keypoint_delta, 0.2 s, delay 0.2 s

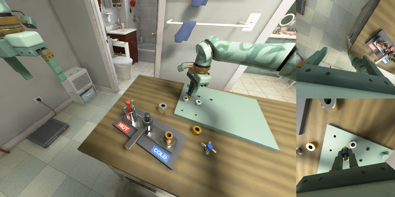R 226 331 398, 0 100 -1, -15 1 99, 18. L -339 168 284, 0 100 0, 100 0 -8, 110. Base. Camera 441, 0 69 73, 100 0 0

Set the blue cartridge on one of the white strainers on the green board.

R518509529497499519505499485 L500500500 B500500500
